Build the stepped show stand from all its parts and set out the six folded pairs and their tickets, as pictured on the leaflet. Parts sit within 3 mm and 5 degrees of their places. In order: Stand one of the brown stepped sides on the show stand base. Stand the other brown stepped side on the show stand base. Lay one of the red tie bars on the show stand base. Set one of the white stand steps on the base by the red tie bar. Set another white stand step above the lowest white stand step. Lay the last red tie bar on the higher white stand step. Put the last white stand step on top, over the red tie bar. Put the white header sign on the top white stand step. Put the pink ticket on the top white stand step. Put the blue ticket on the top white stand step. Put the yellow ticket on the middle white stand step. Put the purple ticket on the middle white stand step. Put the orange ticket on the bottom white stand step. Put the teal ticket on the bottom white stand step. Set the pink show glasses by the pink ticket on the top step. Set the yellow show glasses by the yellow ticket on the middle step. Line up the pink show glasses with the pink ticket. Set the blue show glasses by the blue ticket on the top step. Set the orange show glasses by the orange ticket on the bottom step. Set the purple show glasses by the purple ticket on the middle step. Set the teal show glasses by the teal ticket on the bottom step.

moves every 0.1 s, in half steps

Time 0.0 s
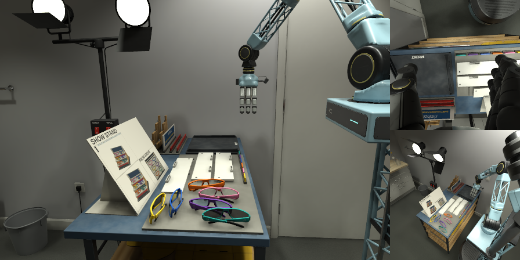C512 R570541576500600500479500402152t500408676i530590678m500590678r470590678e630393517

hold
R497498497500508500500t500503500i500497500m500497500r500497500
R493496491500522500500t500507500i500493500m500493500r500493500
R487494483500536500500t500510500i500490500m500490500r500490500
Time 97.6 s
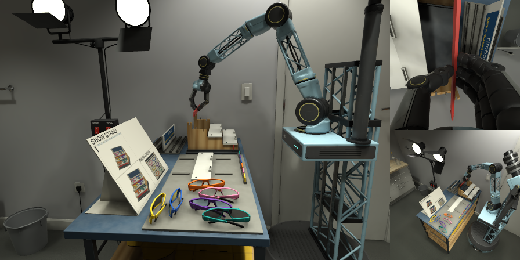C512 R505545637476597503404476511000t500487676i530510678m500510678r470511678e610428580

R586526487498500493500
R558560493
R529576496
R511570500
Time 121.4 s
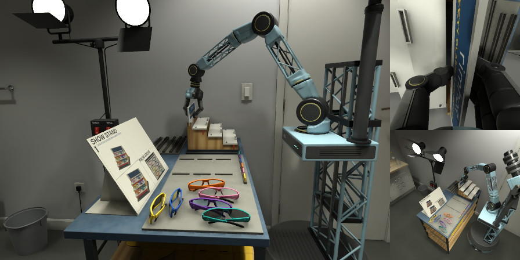C512 R494558638487599501401487511000t500486675i530510677m500510678r470510678e592437587

R501510498
R503512499
R502510501
R500506500
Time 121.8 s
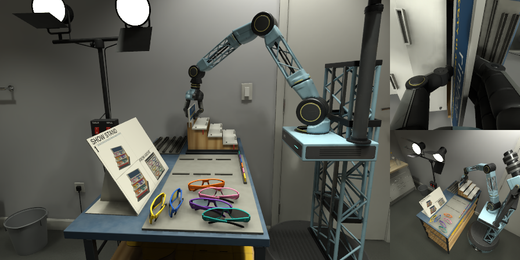C512 R494561638487599501401487511000t500487675i530510677m500510678r470510678e592437588

R500504500
hold
hold
R500502500t500511496i500494498m500494498r500494498
Rt500499500i500499500m500499500r500499500
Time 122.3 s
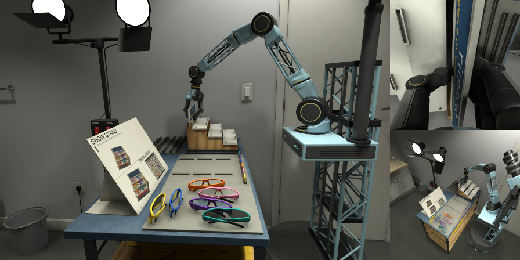C512 R494561638487599501402487511000t500486675i530510678m500510678r470510678e592437588

Ri500501500m500501500r500501500
hold
Rt500500499i500501500m500501500r500501500
Rt500499500i500501500m500501500r500501500
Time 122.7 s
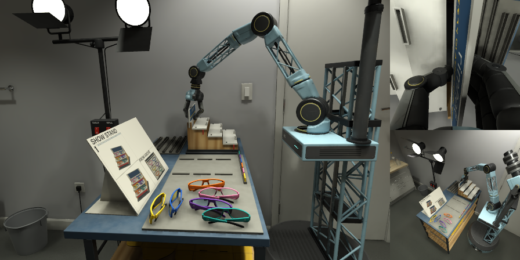C512 R494561638487599501401487511004t500484675i530512678m500512678r470512678e592437588

Rt500495500i500505500m500505500r500505500
Rt500492501i500508500m500508500r500508500
Rr500506500
Rt500497500i500504500m500504500
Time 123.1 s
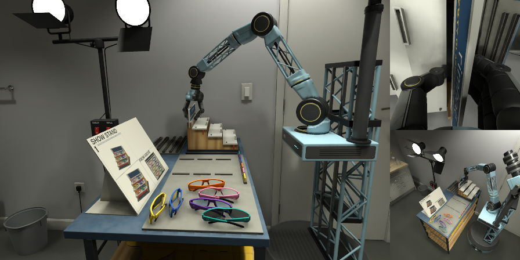C512 R494561638487599501401487511018t500478676i530519678m500519678r470519678e592437588

hold
Rt500501500r500501500
R500486500
R500460500
R502432501
